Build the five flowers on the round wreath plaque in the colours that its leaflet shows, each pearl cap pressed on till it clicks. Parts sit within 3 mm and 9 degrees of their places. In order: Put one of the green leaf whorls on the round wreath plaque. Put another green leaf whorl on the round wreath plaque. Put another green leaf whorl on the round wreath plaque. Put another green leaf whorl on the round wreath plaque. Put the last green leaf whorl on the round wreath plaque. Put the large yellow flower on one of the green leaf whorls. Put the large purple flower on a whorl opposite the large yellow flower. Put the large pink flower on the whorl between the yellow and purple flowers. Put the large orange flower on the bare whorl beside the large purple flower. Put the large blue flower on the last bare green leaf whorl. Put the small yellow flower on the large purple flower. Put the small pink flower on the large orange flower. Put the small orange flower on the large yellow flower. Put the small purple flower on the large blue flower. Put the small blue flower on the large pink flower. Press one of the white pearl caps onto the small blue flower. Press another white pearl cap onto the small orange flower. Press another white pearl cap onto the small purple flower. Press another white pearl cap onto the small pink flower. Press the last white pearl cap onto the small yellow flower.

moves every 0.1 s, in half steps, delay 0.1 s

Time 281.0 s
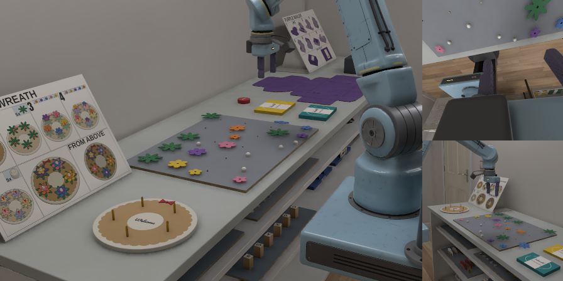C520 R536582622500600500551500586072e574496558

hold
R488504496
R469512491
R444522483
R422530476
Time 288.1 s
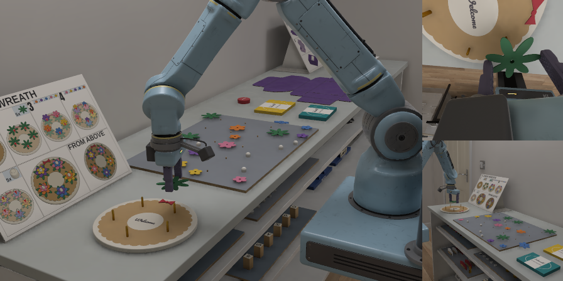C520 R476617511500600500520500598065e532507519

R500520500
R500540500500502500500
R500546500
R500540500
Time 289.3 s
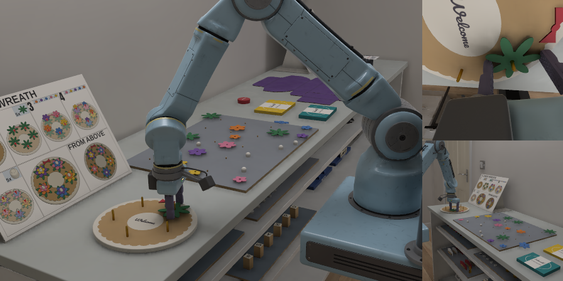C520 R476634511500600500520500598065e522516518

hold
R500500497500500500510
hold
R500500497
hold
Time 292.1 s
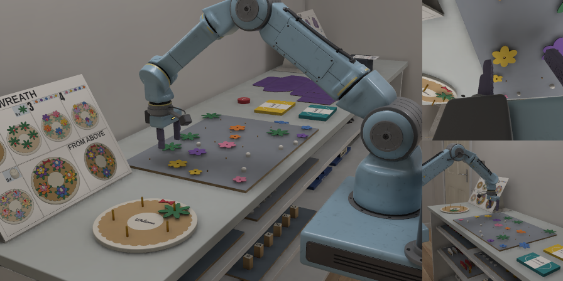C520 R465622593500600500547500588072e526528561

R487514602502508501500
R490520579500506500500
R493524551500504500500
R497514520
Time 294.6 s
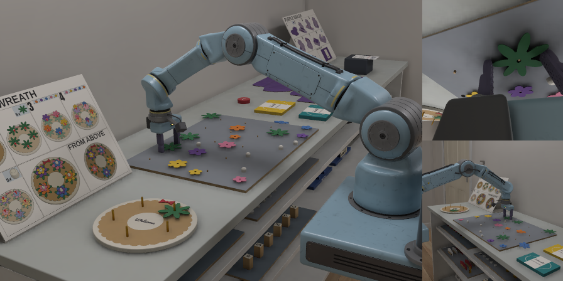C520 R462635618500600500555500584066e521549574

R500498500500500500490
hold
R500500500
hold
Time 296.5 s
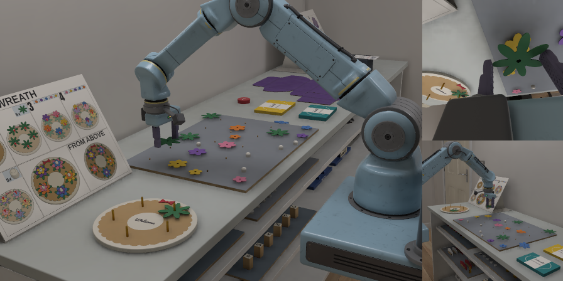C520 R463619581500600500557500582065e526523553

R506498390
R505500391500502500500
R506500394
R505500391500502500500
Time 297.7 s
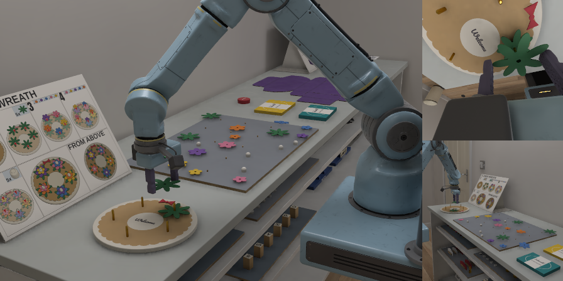C520 R467619510499600500560500580065e526512514

R504500418
R502500443500500500500
R501500473
hold
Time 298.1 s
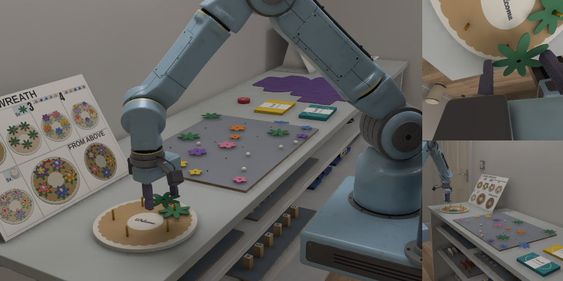C520 R467618492500600500561500579065e527513505

R500500500
hold
hold
hold
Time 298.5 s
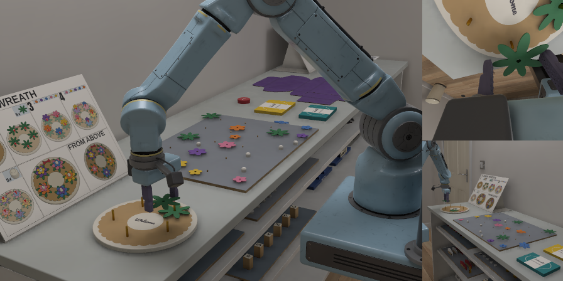C520 R468618491500600500561500579065e527513504

R505518497
R509536492
R506542492
R503536497
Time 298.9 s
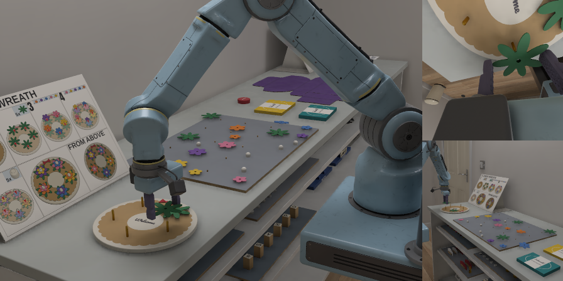C520 R469623490500600500561500579065e525514503

R500528500
R500522500
R500522500
R500526500
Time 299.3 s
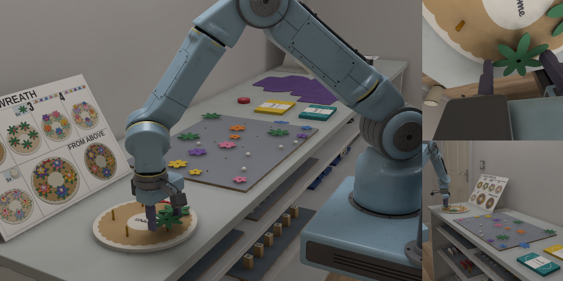C520 R469629490500600500561500579065e522517502

R500526500
R500520500
R500512500
hold
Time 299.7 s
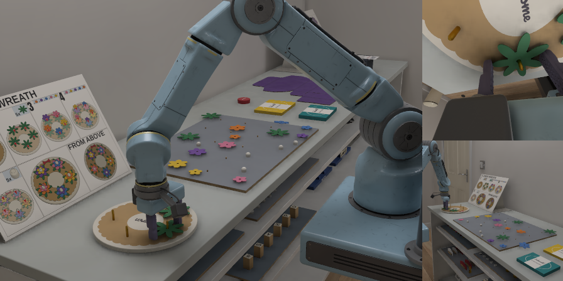C520 R469634490500600500561500579065e520520502

hold
R500500497500500500510
R498500496
hold
hold
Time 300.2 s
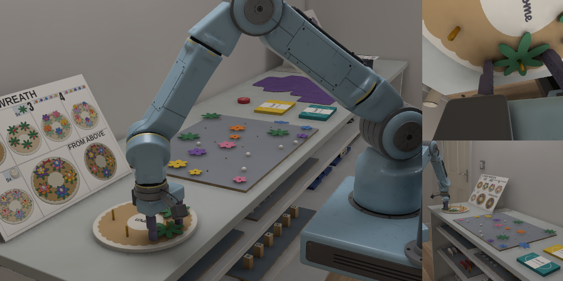C520 R469634489500600500561500579072e520521501

hold
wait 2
R500484500
R499466504
R502450527
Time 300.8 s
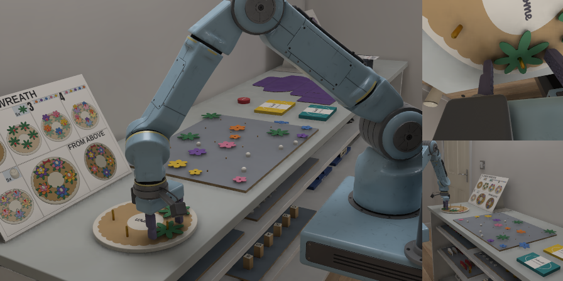C520 R468632489500600500561500579072e520520501

R501444552
R503458582500498500500
R504480598
R503494608500498500500
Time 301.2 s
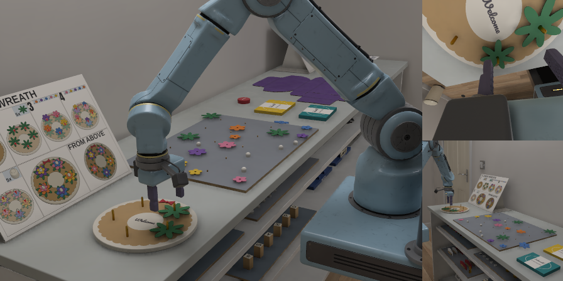C520 R469622502500600500560500580072e525513509

R503498608500498500500
R503500608500498500500
R503502608500498500500
R505500609500496500500
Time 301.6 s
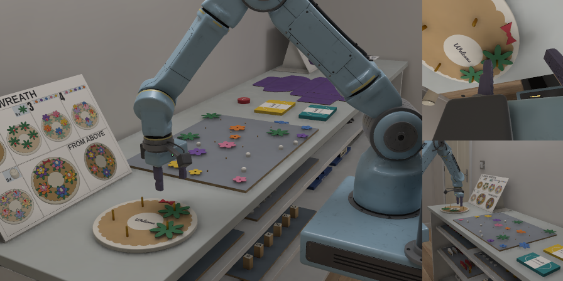C520 R470622526500600500559500581072e527512522

R503500608
R503500608500498500500
R503500608500496500500
R504500606
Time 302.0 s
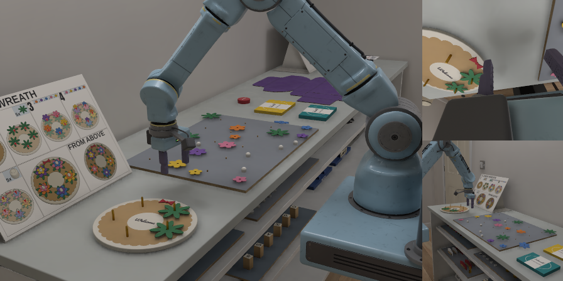C520 R471622549500600499557501582072e528513536

R503500608502498501500
R505502609502498501500
R504502606500496500500
R504500606
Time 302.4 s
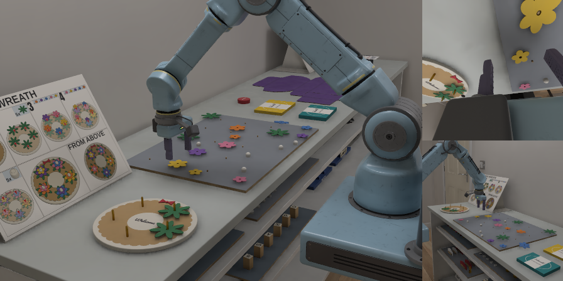C520 R472622573500600500555500584072e529517548

R503500608500498500500
R503500608502496501500
R505500609
R503500608500498500500
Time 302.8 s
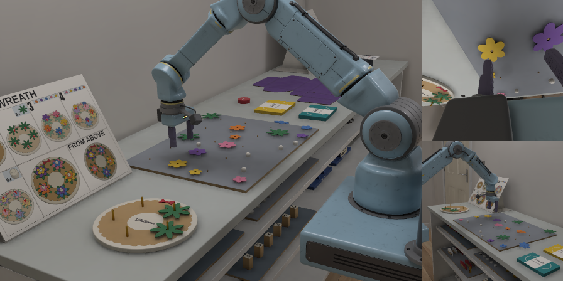C520 R473622596500600500552500585072e530523561

R504500606500498500500
R505502609
R503504608500498500500
R503510605500496500500
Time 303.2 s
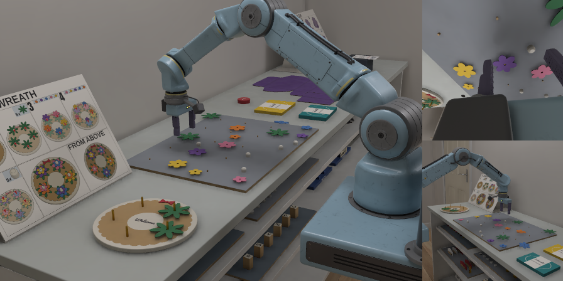C520 R474622619500600500551500586072e531533573

R504514601
R505520576
R502524548
R499514520
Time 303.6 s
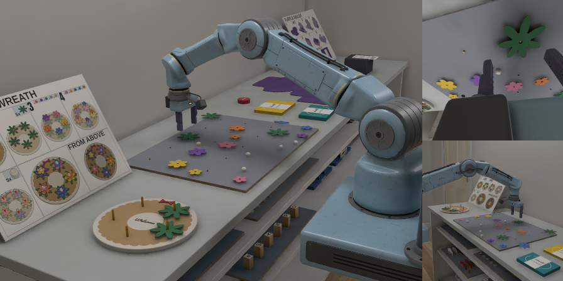C520 R475626638500600499550500587072e531548584

R499504507
R500500500
hold
R498502499
R500516500
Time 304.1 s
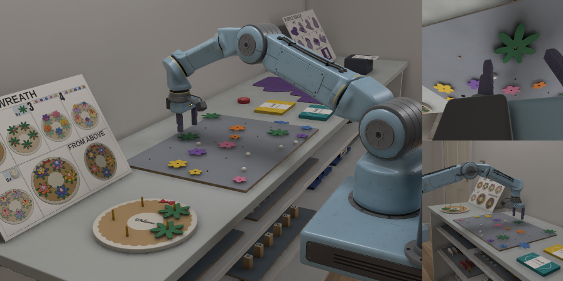C520 R475627640500600500550500587072e531551585

R501530498
R501532498
R501526498
R501522498500502500500
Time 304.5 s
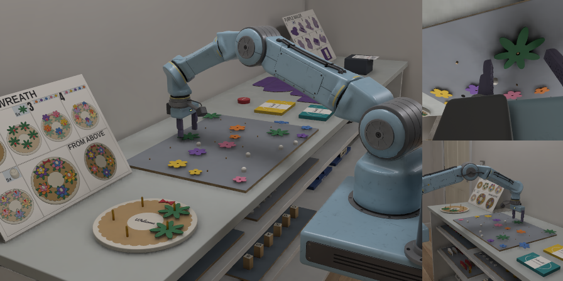C520 R475632640500600500550500587072e530553586

R500516500
R500508503
R502502504
hold
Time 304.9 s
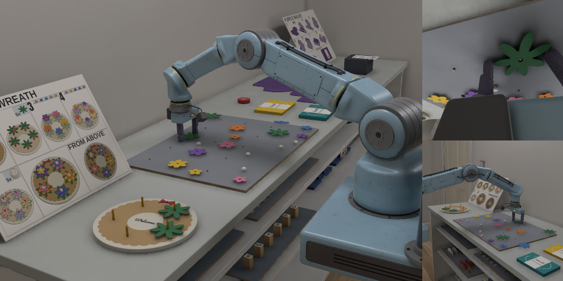C520 R475635640500600500550500586072e530555586

hold
R500500500500500500460
R500500500500500500460
R500500500500500500460
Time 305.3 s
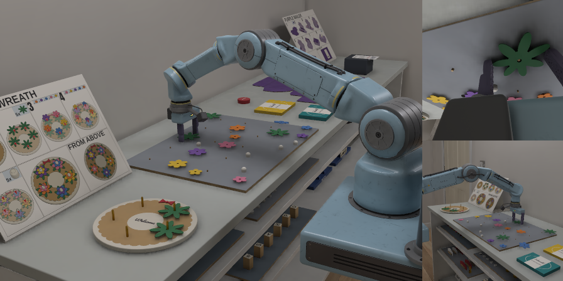C520 R476635640500600500550500586070e530555587

R500500500500500500490
R500500500500500500490
R500500500500500500490
hold
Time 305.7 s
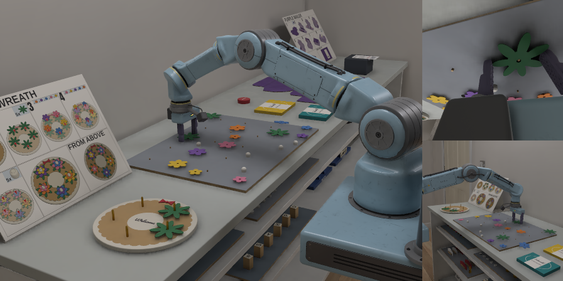C520 R476635640500600500550500586065e530555587

hold
R500484500
R500466497
R497442485
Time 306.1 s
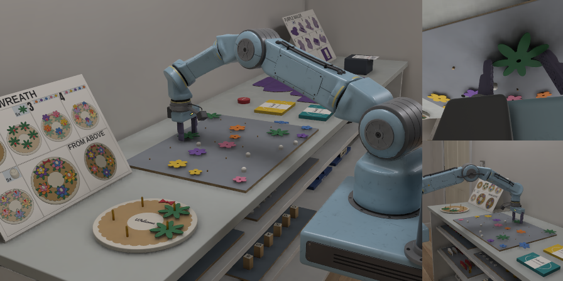C520 R476633640500600500551500586065e530555587

R494430469
R488436442
R484458415500502500500e505428455
R482480398
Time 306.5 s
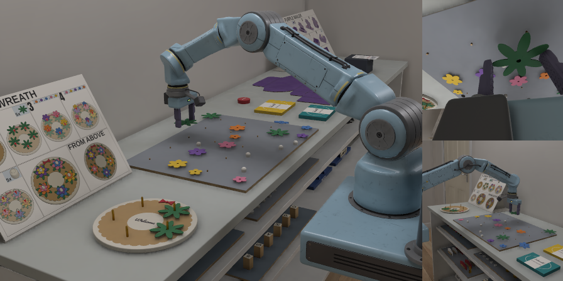C520 R474620631500600500551500586065e531543581

R482494398
R482500398498502499500
R480500397
R481498395500502500500
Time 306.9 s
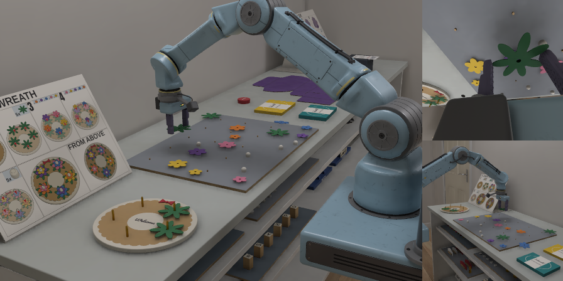C520 R470619608500600500552500585065e530531570

R481500395500502500500
R483500397500502500500
R480500397500502500500
R480500397500502500500
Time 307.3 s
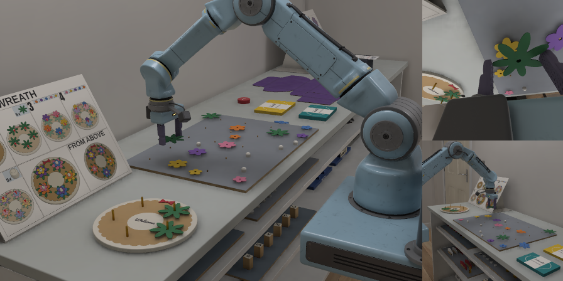C520 R465619586500600500554500584065e528524558

R481500395500502500500
R481500395498504499500
R480498397
R482500398500502500500
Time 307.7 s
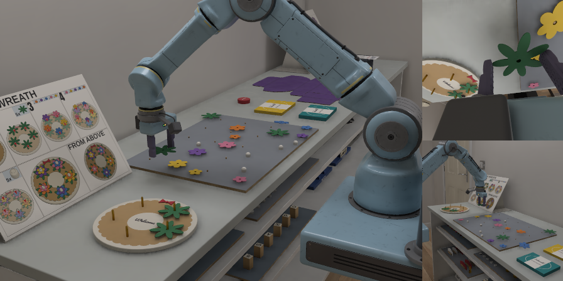C520 R461618563500600500556500583065e525520546

R480500397500502500500
R481500395500502500500
R482500398500502500500
R481500395
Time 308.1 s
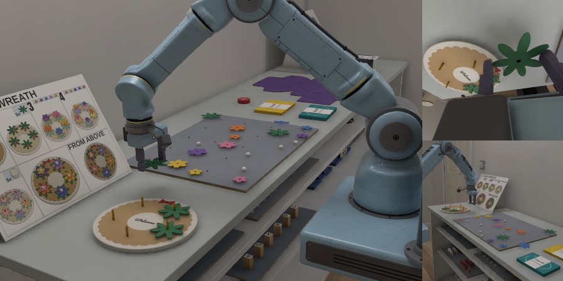C520 R457619541500600500557500582065e522519534

R480500397500502500500
R480500397
R481500395500502500500
R481500395
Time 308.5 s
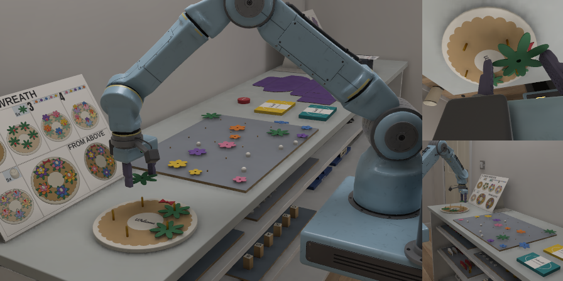C520 R453618518500600500558500581065e519520521

R482500398499502502500
R482500398499502502500
R482500404500502500500
R486502422
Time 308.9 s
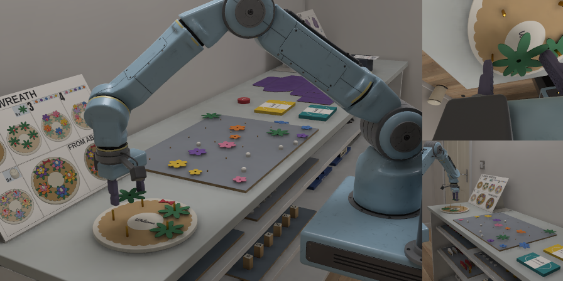C520 R449618496499600500559500580065e517523508

R490500448
R496500473
hold
hold
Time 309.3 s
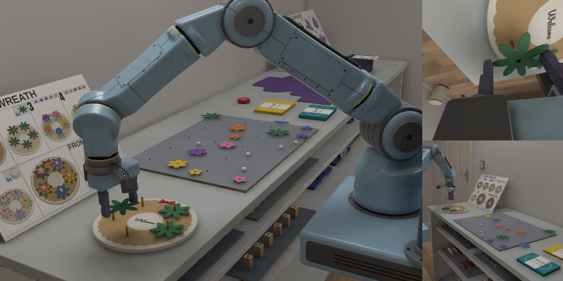C520 R447619486499600500560500580065e516526501

hold
R505518497
R509536495500502500500
R509542495
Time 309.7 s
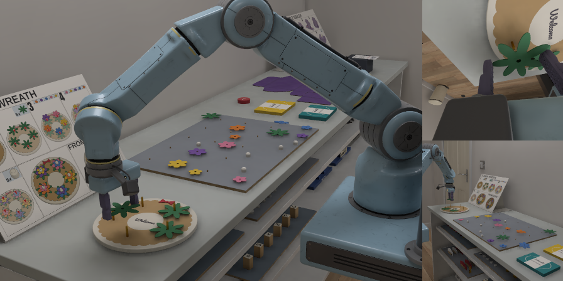C520 R447621486499600500560500580065e515526501

R504534498
R503528500
R500522500
R500520500
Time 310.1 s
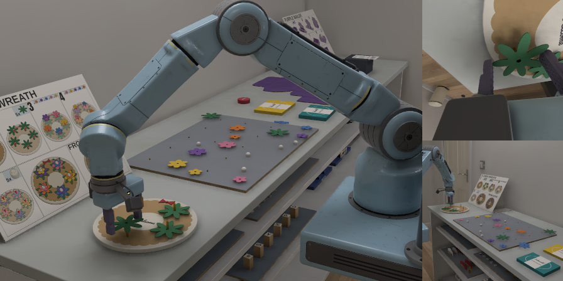C520 R448628485499600500560500580065e513529500

R500526500
R500526500
R500520500
R500510500
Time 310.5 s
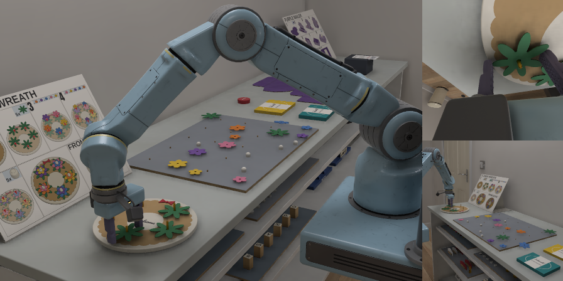C520 R448633485499600500560500580065e512532500

hold
hold
R498500499500500500510
R498500496
R498500496
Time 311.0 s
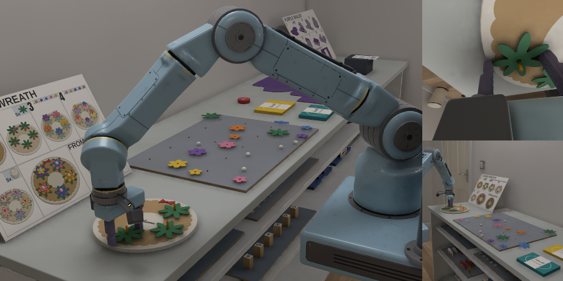C520 R448634485499600500560500580067e511533499

hold
hold
hold
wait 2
R500484500
